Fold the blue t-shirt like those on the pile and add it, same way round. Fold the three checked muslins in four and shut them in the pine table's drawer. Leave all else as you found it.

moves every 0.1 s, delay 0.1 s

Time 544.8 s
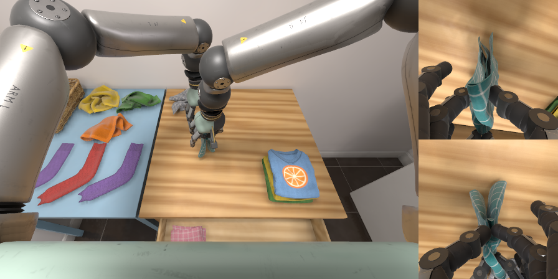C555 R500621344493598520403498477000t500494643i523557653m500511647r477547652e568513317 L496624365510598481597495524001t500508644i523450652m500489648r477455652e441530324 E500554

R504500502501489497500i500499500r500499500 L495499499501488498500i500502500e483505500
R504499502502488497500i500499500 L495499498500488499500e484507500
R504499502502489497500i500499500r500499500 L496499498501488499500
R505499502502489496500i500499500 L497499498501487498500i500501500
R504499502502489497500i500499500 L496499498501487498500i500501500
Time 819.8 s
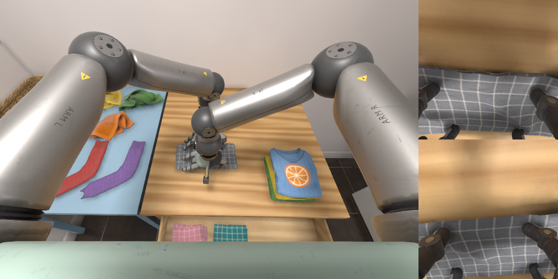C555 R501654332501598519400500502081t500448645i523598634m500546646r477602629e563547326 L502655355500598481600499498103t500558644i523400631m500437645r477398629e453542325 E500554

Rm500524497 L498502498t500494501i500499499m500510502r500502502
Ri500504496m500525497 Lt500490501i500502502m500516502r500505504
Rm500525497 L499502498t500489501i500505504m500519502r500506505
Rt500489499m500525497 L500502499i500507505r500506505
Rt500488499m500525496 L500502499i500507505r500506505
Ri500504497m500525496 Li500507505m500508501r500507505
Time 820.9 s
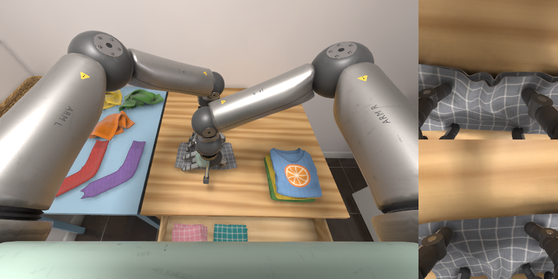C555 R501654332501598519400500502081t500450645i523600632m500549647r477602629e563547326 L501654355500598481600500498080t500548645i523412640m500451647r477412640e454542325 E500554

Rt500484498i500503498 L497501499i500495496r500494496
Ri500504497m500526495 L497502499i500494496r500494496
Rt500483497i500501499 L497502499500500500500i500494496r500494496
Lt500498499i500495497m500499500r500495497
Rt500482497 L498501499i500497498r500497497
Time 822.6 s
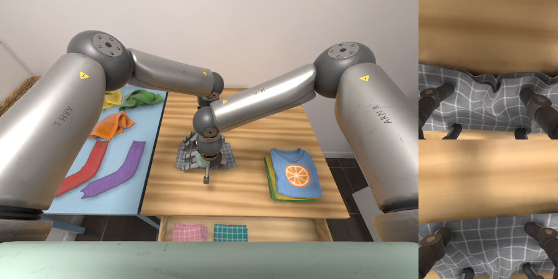C555 R501654332500598520400499502083t500449645i523602629m500549647r477602629e564547326 L500654355499598481600500498075t500546645i523399631m500453647r477400631e453542325 E500554

R500492499t500512500m500489500 L499492499t500490500i500506505m500514499r500506505
R500490498t500513500m500488500 L499490499t500489499i500507505m500513498r500506505
R500490498m500489500 L500491498t500488499i500507505m500512498r500506505
R500493499m500495500 L500493498t500503501i500491492m500496501r500493494
Rt500503500m500495500 L500496499t500506501i500487489
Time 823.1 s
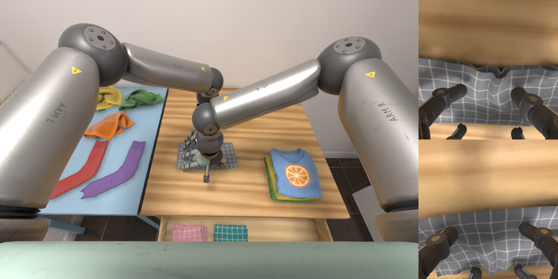C555 R502650332500598519400500502067t500457645i523602629m500542647r477602629e565544325 L500651354500598481600500498046t500533644i523410639m500470645r477406636e452539325 E500554

Rt500503500m500496500
Ri500499501m500494500r500499501 Lm500496500r500497498
Rt500501500i500500499m500499500r500501500 Lt500498500i500495496m500502500r500495496
R499500498501498500500t500501500m500501500 L499500498500498500500t500495500m500505500
R499501498501496500500i500501499 L498501497499496500500
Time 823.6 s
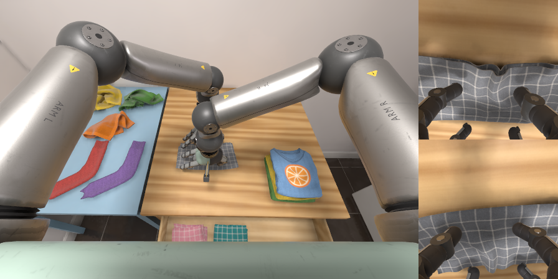C555 R502650332500598519400500502057t500460645i523602630m500535647r477602629e565544325 L500650354500598481600500498058t500538645i523401632m500463647r477400632e451539325 E500554

R498502498501495500500 L497502497499495500500t500499500m500501500
R498502498501495500500m500501500 L498502497499494500500t500496499i500501500m500506499r500500499
R499501498501496500500 L499501498t500499500i500500499m500501500r500499499
Rr500502498 Lt500498500i500499499m500503500
R500500499500500500500 Lt500494499i500501501m500507499r500499499
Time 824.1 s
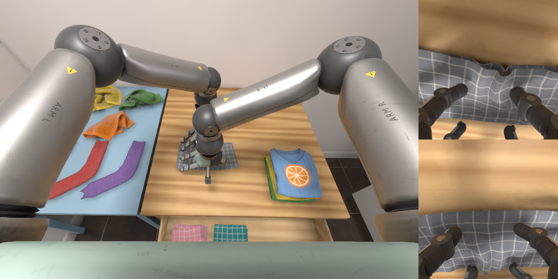C555 R501651331498598521400500494059t500461645i523603629m500537647r477601631e565544325 L499651354501598479600500506047t500534645i523399630m500469646r477400632e450540325 E500554

Lt500499500i500499500m500501500r500496497
Lm500499500
Lr500497497
hold
hold
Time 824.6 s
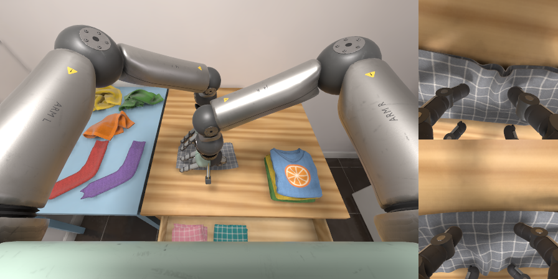C555 R501651331498598521400500494059t500461645i523603629m500537647r477601631e564545325 L499651354501598479600500506044t500532645i523397629m500471646r477398629e450540325 E500554

L499500498
R500502500 L500503498
R500506501 L500506498
R500508501 L500507497
R500507500 L500507497
R500504500 L500505498
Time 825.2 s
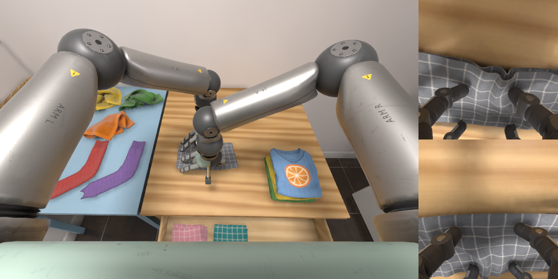C555 R501653332498598521400500494059t500461645i523603629m500537647r477601631e564546325 L499653353501598479600500506045t500532645i523397629m500470646r477397629e450542325 E500554

R500503500 L500503498
L500503498500500501500
hold
R500502499 L499502498
L499502498
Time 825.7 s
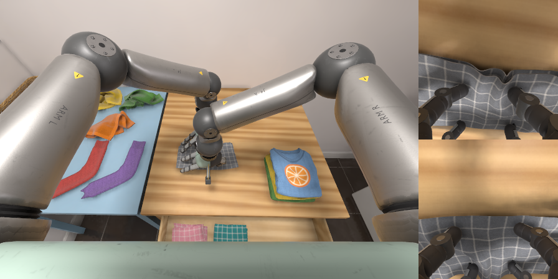C555 R501654333498598521400500493059t500460645i523603629m500537646r477601631e564547326 L500654353501598480600500506044t500531645i523397629m500470646r477397629e450543326 E500554

Rt500501500
Rm500501501 Lm500499501
Lt500501501
hold
Rt500502500
Rm500502501
Lt500502501
hold
Rm500502500
hold
Lt500502500
L499502498500500500500
L499502498500500499500
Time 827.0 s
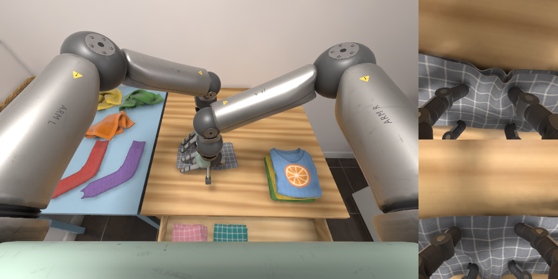C555 R501654333498598521400500493059t500461645i523603629m500537646r477601631e564547326 L499654353501598480600500506044t500532645i523397629m500470647r477397629e450542326 E500554

Lm500498500
Rt500502500m500502501
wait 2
Rt500504500m500498501r500502498 Lt500497500m500502501
Rt500507500m500494500 Lt500495500m500504500
R500502499500500499500t500510500m500490500 L500502498500500499500
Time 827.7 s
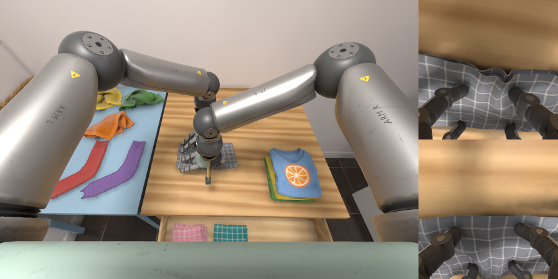C555 R501654333498598521400500493059t500461645i523603629m500537647r477601631e564547326 L499654353502598480600499506045t500532645i523397629m500470646r477397629e449542326 E500554

Rt500512500m500488500 Lt500495500m500505500
Rt500502500m500498500 Lt500495500
R501503499500501499500t500505499i500498502m500493499r500501499 Lt500495500m500504501
Rt500508498i500494505m500488497r500498502 L500502499500499499500m500504501
R501502499t500510498m500486497r500494505 Lm500502500
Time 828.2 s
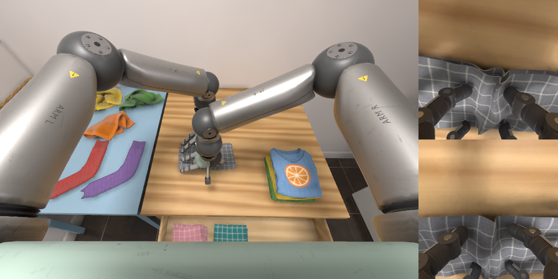C555 R501654333499598521400501494042t500469645i523603629m500529646r477600631e563547326 L499654353503598480600499506034t500526645i523397629m500474646r477397629e449542326 E500554

Rt500509498i500494505r500493506 Lt500495498i500502501m500508498r500503503
Rt500508499i500494505m500492499r500493505 Lt500491498i500505505m500513497r500506505
R500502499t500507499i500494505m500494499r500494504 Li500506505m500512497r500506505
Ri500493505r500495503 L499502498t500493498i500506505r500506505
Rt500504500m500500501r500494504 Lt500496500i500506505m500503500r500506505
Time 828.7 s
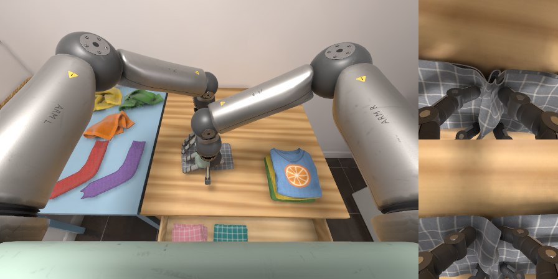C555 R501655333500598521400502494017t500479643i523594636m500514643r477591638e563547326 L500655353504598480600498507016t500519643i523402633m500486644r477402633e448543326 E500554

Rt500502501i500498501m500502502 Lt500498500i500507505m500499501r500507505
Rt500501501m500504502r500498501 Lt500500501m500497502r500505503
Rt500500501r500503498 Li500501500r500500499
Ri500501499m500503501r500505496 L499502498t500501501m500497502r500500499
Rt500500501i500503498m500503501r500506496 Lr500498499
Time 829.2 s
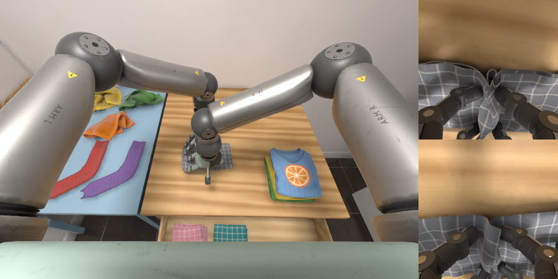C555 R501655333500598521400502494016t500481643i523590639m500514644r477586642e563547326 L499655353504598480600497507012t500516643i523409638m500487644r477410639e447543326 E500554

Ri500505497r500506496 Lt500501501i500498498m500496501r500497498
Rt500499501i500505496m500503501r500506496 Li500496498r500496497
Ri500504497r500505496 Li500496497r500496497
R499503499i500505496m500503501r500504497 Li500496497m500497502r500496497
Rt500500501m500502501r500503497 Li500497497m500498501r500496497
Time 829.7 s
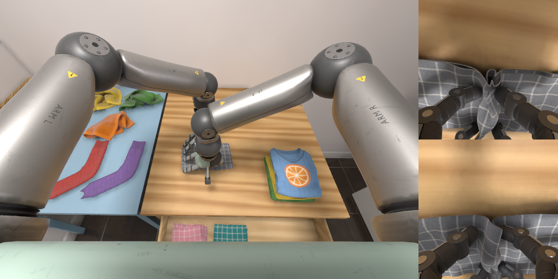C555 R501655333500598521400502494018t500480644i523594637m500516645r477595635e563547326 L500655353504598480600497507013t500516643i523403634m500486645r477405635e447543326 E500554

R499502499t500503500m500497500r500501499 Lt500498500i500496496m500503500r500499499
Rt500506499i500499501m500492498r500495503 L499501499t500495499i500498498m500507498r500505504
R499501499t500507498i500494504m500490497r500494505 Lt500494498i500501501m500509497r500506505
Rt500508498i500492506r500493505 Lt500494498i500503502r500507505
Rt500507498i500494505m500494498r500493504 L498501498t500495499i500503502m500506499r500507504
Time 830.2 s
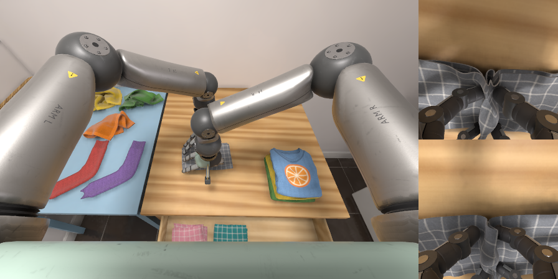C555 R501655333501598521400502494009t500483643i523597634m500510644r477594636e562547326 L500655353504598480600497507006t500513643i523407637m500490644r477406636e448543326 E500554

R499500498500500500500t500505499i500493504r500493504 Lt500495499i500503502m500505499r500507504
Rt500504499m500496499r500493504 Li500505503r500507504
R500501499t500501501i500498501m500500501r500493504 Lt500494499i500505503m500506498r500507504
Ri500504498m500501501r500494503 Li500505503r500507504
Rt500502500m500499500r500497502 Li500506503r500506503
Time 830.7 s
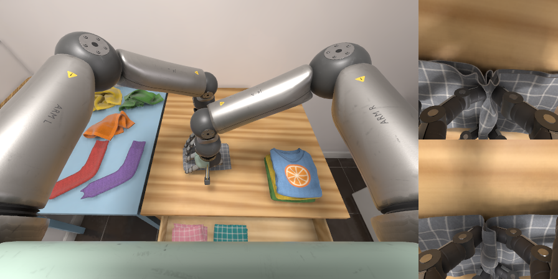C555 R501655332500598521400502494002t500488643i523586642m500507643r477585642e563547326 L499655353504598480600498507003t500512643i523410639m500492644r477415641e448543326 E500554

Rt500503499m500496499r500498501 Lt500494498i500506503m500507498
Rt500504499i500501499m500495498r500498501 Li500506504
Rt500505499i500498501m500493498 L500501499t500494498i500507504
Ri500497502r500498501 Lt500493498m500508497
Ri500496502 L499501498i500504502r500501500
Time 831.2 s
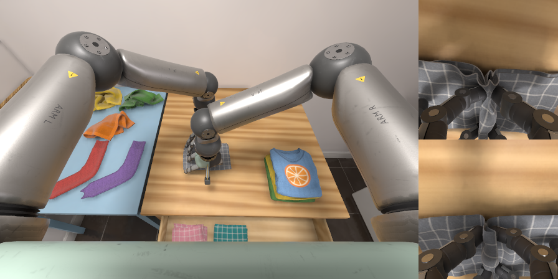C555 R501655333500598521400502494001t500489643i523589640m500508644r477580644e563547326 L499654353503598480600498507002t500512644i523413641m500492644r477422645e448543326 E500554

Li500505503
Rt500505498 Li500505503
Ri500496502m500493497 Lt500493497
Ri500495502 Li500504502
Lm500509497
Ri500496502 L500501499
R500498499i500495502 L500497499i500505502
R500493499 L500493498i500505503
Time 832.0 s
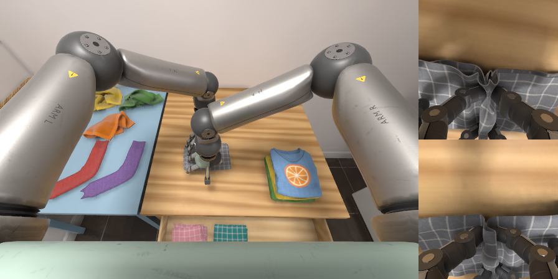C555 R501654332500598521400501494001t500489643i523582643m500508644r477578645e563547326 L499654353503598480600498507002t500511644i523414641m500492645r477423645e448542326 E500554

R500489500i500496502 L499489498t500492497i500505503
R500487499t500503499m500497499r500499500 L499487499i500505502
R500487499t500501500i500502499m500500501r500502499 L500487499i500502501
R500488499i500505497r500505497 L500488499i500501500m500509496
R500489499i500507496m500499500r500508496 L500488499i500501500
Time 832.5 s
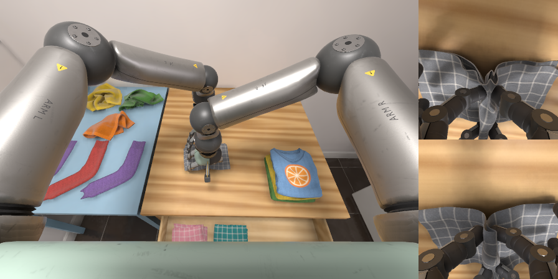C555 R501649332500598521400502494002t500488644i523579645m500508645r477578645e564544325 L499649353504598480600498507002t500511644i523421645m500492645r477423645e446539325 E500554

R500488499i500507497r500507497 L500488499
R500488499i500505498r500505497 L500488499
R500489499t500502500r500503498 L500489499
R500492499i500501499 L500492499
Ri500501499m500498500
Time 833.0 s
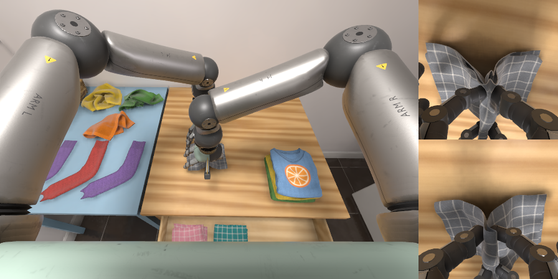C555 R501643332500598521400502494002t500489644i523587641m500508645r477587640e565540325 L499643353504598480600498507002t500511644i523423645m500492645r477423645e445535325 E500554

hold
Rm500497499r500501500
Rt500503499
Rm500497499
R500499499
R500493499 L500493499
R500486499 L500486499500501501500
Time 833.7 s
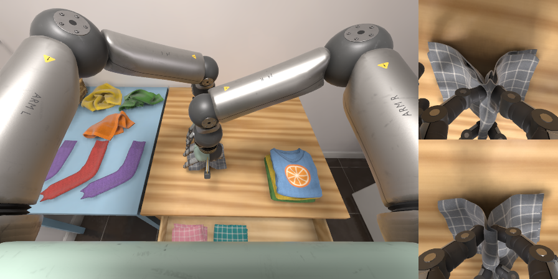C555 R501642332500598521400502494002t500489644i523588640m500508645r477588640e565540325 L499642353504598480600498507002t500511644i523423645m500492645r477423645e445534324 E500554

R500482499500499501500 L500482499
R500481499e508486498 L500481498
R501481500e503479496 L500482499500499501500
R500482500499499501500e503477495 L499482500
R501482501499496500500e505480495 L498482500499497501500
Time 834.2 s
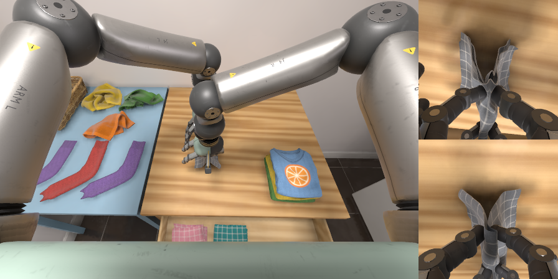C555 R501633332499598521400500493002t500489644i523588640m500508645r477588640e567532324 L499633353502598480600499507002t500511644i523423645m500492645r477423645e445528323 E500554

R502482503500493500500e507484495 L497482502499493501500
R503483504500492500500 L497483503500492500500
R503482504500492500500 L497482503500492500500
R503487504500491500500 L497487501500491500500
R504493504501489499500 L496493501501489499500
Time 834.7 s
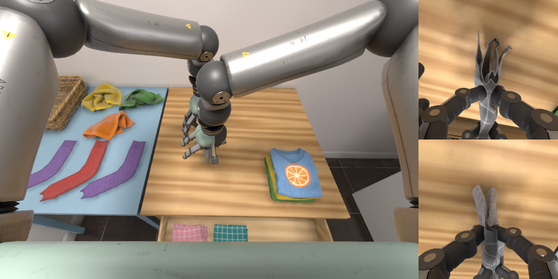C555 R502623335496598520402500479002t500489644i523588640m500508645r477588640e571523321 L498623355504598479598500520002t500511644i523423645m500492645r477423645e443524322 E500554

R504497504501489499500 L496497501501488499500
R504497505501489499500 L496497501500488499500
R504497505501489498500 L496497501500489499500
R504496504501489498500 L496497501501489499500
R504496504500490499500 L496496500501489498500
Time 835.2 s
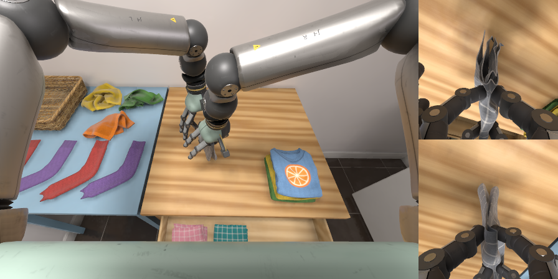C555 R504622338494598520409503459002t500489644i523588640m500508645r477588640e575521319 L496622356510598482591498541002t500511644i523423645m500492645r477423645e435525322 E500554

R504497504500490499500 L496496500501488498500
R504497504501489499500 L496497500501488499500
R503497505501489499500 L497497501501489499500
R503497506501489499500 L497498501501489499500
R503498506502490499500 L497498500501489499500
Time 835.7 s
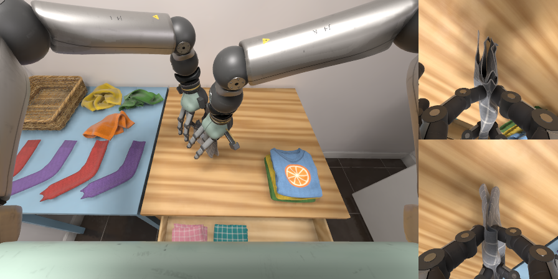C555 R506620341492598520419505441002t500489644i523588640m500508645r477588640e579520318 L494620357517598487580494560002t500511644i523423645m500492645r477423645e427526321 E500554

R503499506502490499500 L497498500501489499500
R503499506502489498500 L498498501502488498500
R503498507502489498500 L498499501502488498500
R502498507502490499500 L497499500502489499500
R502498507501490499500 L498499500502489499500
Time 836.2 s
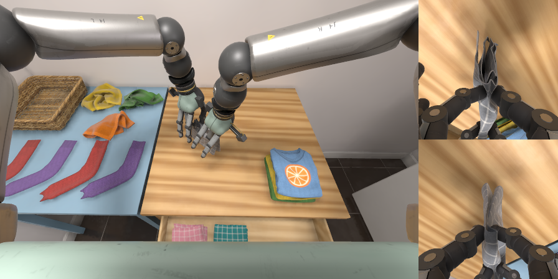C555 R508620345490597521433509426002t500489644i523588640m500508645r477588640e581520318 L493620358522597494564491576002t500511644i523423645m500492645r477423645e419529320 E500554

R503498507501490499500 L498498500501489499500
R504499507502489499500 L497498500501489499500
R503499506502489499500 L497498501502489499500
R502499506502490499500 L498499500502488499500
R502499507502490499500 L499499499502488499500
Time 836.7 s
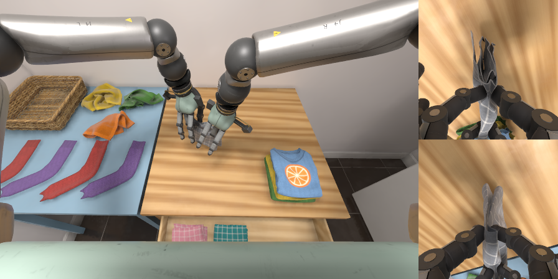C555 R509619349488597522450513415002t500489644i523588640m500508645r477588640e583520317 L491619359524597502546487588002t500511644i523423645m500492645r477423645e414530319 E500554

R502499507502490499500 L499499499502489499500
R501499506503490499500 L499499499502489499500
R501499507503490500500 L499499499503489500500e497500499
R502499507502490500500 L499499499503489500500
R502499507502490499500 L500499499503489499500
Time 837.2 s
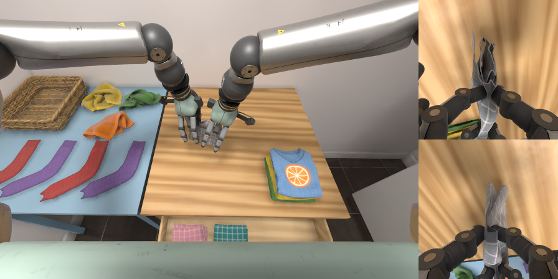C555 R510619354485596523467517407002t500489644i523588640m500508645r477588640e585520316 L491619359524596511526482595002t500511644i523423645m500492645r477423645e410532318 E500554

R501499506503489499500 L500500499502489499500
R501499506503489500500 L499499500502488500500
R501499507502490500500 L499499499502488500500
R502499507502490499500 L500499499503489500500
R501499506503490499500 L500499499503489500500
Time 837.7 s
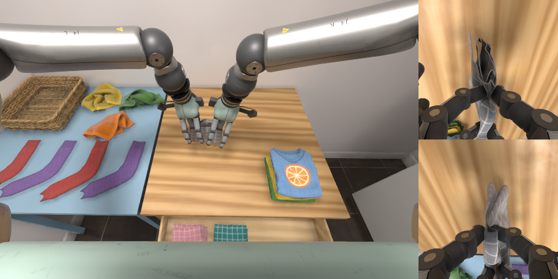C555 R510619358481595524487521403002t500489644i523588640m500509645r477588640e587520316 L490619360522595520504478598002t500511644i523423645m500492645r477423645e409533317 E500554

R501499504502493500500 L500499499502493499500
hold
L499499499500499500500
hold
hold
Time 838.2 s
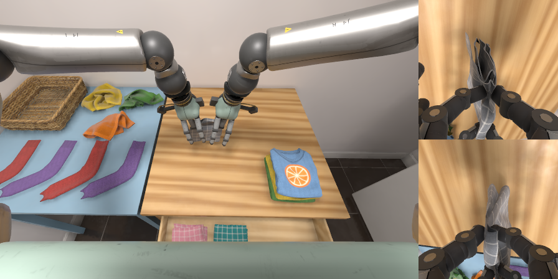C555 R511619360480595524495523403002t500489644i523588640m500509645r477588640e588520316 L490619360521595524495476597002t500511644i523423645m500492645r477423645e408533317 E500554

hold
hold
hold
hold
hold
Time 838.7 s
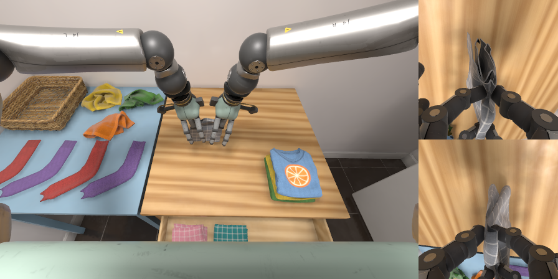C555 R511619360480595524495523403002t500489644i523588640m500509645r477588640e588520316 L490619360521595524495476597002t500511644i523423645m500492645r477423645e409533317 E500554

hold
hold
hold
hold
hold
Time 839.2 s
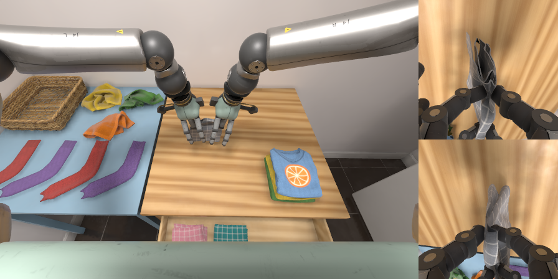C555 R511619360480595524495523403002t500489644i523588640m500509645r477588640e588520316 L490619360521595524495476597002t500511644i523423645m500492645r477423645e409533317 E500554

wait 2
B498499500
B490496500
L501499498 B478491500
B465486500
B456482500
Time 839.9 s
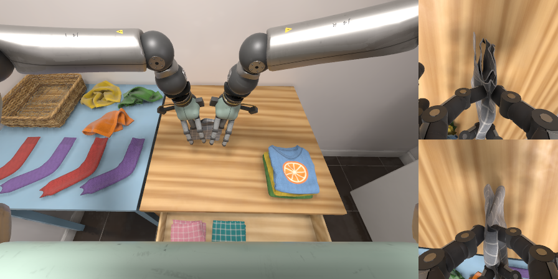C555 R511620359480595523495523403002t500489644i523588640m500509645r477588640e588520315 L491620359521595524495477597002t500511644i523423645m500492645r477423645e409533317 E500554

B449479500
B445477500
B443477500
B445478500
B449479500
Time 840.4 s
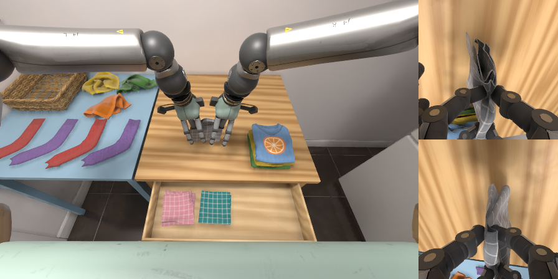C555 R511619360480595524495524403002t500489644i523588640m500509645r477588640e588520316 L490619360521595524495476597002t500511644i523423645m500492645r477423645e408533317 E500554

B456482500
B466486500
B477490500
B488495500
hold
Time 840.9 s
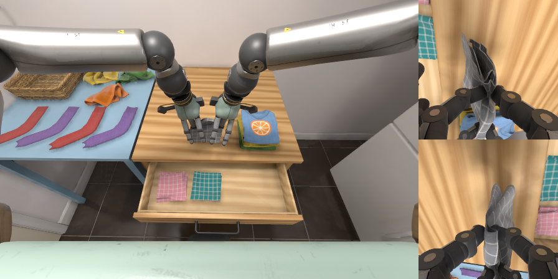C555 R510619361480595524495524403002t500489644i523588640m500509645r477588640e587521318 L490619361520595524495476597002t500511644i523423645m500492645r477423645e408533320 E500554

hold
hold
hold
hold
hold
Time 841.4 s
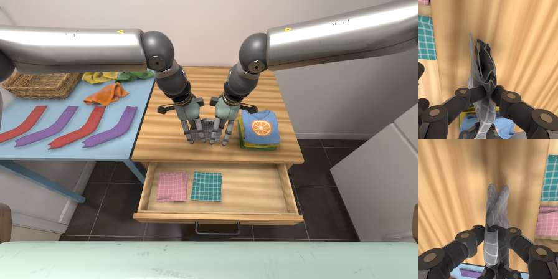C555 R511619360480595524495523403002t500489644i523588640m500509645r477588640e588520315 L490619360521595524495476597002t500511644i523423645m500492645r477423645e409533317 E500554

hold
hold
hold
hold
hold
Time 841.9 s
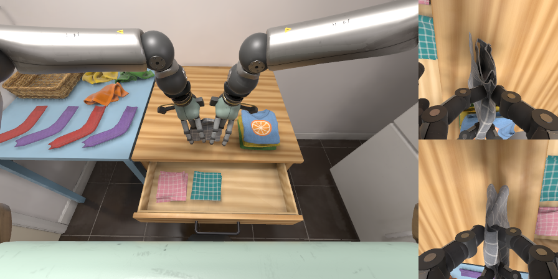C555 R511619360480595524495523403002t500489644i523588640m500509645r477588640e588520315 L490619360521595524495476597002t500511644i523423645m500492645r477423645e409533317 E500554

hold
hold
hold
R500500509502500500500 L500500509502500500500
R501501520503501500500 L500501519503499500500
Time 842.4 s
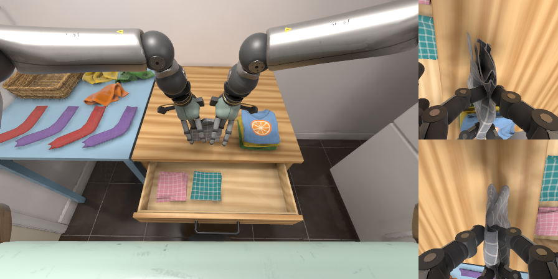C555 R511619360480595524495524403002t500489644i523588640m500509645r477588640e588520316 L490619360521595525495476597002t500511644i523423645m500492645r477423645e409533317 E500554

R501502524504501500500 L501502523503499500500
R501502524504501500500 L501502524504499500500
R501502522504501500500 L501501523504499500500
R500501522504501500500 L501501522504499500500
R500501522504501500500 L501501522504499500500
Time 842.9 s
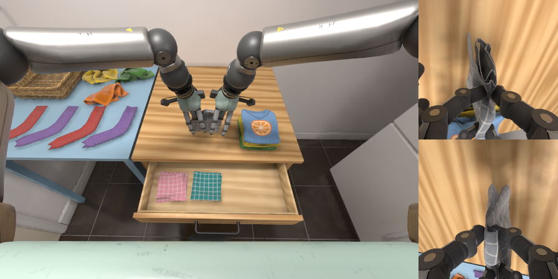C555 R511621374480593531493530405002t500489644i523588640m500509645r477588640e585523317 L491620374520593531494470595002t500511644i523423645m500492645r477423645e412535319 E500554

R501501523504501500500 L500501522504499500500
R501502523503500500500e489504504 L500502523503499500500
R500502523503500500500 L500502523503500500500
R500501523503501500500 L500502522503500500500
R500502522503501500500 L500501522503499500500e512502504
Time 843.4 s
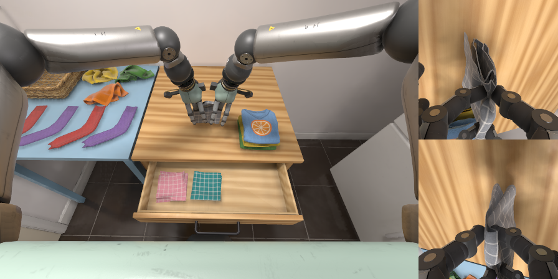C555 R511621387481591537492536407002t500489644i523588640m500509645r477588640e581525319 L491622387520591536493464593002t500511644i523423645m500492645r477423645e416537321 E500554

R500501523503500500500 L500501523503499500500e513502504
R500502522503500500500 L501501523503500500500
R501505521 L500506521502500500500
R500508520502501500500 L500509520502499500500
R500511519 L500511519502499500500
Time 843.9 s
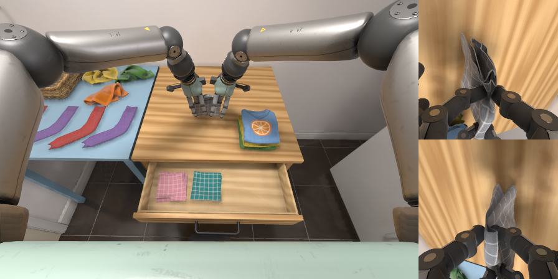C555 R511623399481590540492539408002t500489644i523588640m500509645r477588640e575529322 L491623399519590540492461592002t500511644i523423645m500492645r477423645e423539323 E500554

R501512517 L500511517
R500511505 L500511505
R500510492500500500500 L500510492499500500500
R500509482498499500500 L500508482498501500500
R500508478497499500500 L499508477498501500500
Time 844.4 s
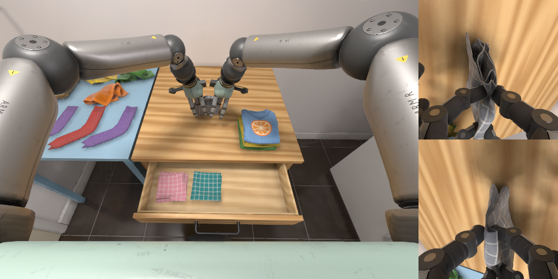C555 R511631403481590540492539409002t500489644i523588640m500509645r477588640e571535323 L491631403519590540492461592002t500511644i523423645m500492645r477423645e427543324 E500554

R500508476497500500500 L499509476497500500500
R500508476497500500500 L500509477496500500500
R501509477497499500500 L500508477496501500500
R501509477496499500500e504500499 L500508477497501500500
R500508476496499500500 L500507477497501500500
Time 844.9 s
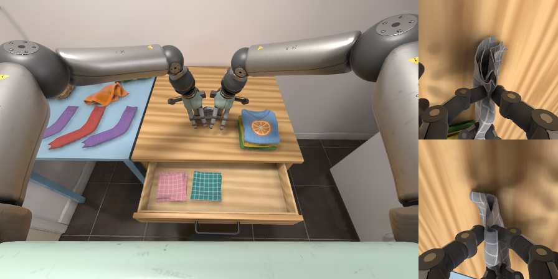C555 R511635393481591536493535407002t500489644i523588640m500509645r477588640e576536323 L491635392520592535493466594002t500511644i523423645m500492645r477423645e421545323 E500554

R500506476496499500500 L500507476496501500500e497500499
R500507476496499500500 L500507476496501500500
R500507477496499500500 L500507476496501500500
R500507476496499500500 L500507476496501500500
R500507476496499500500 L500507476496501500500
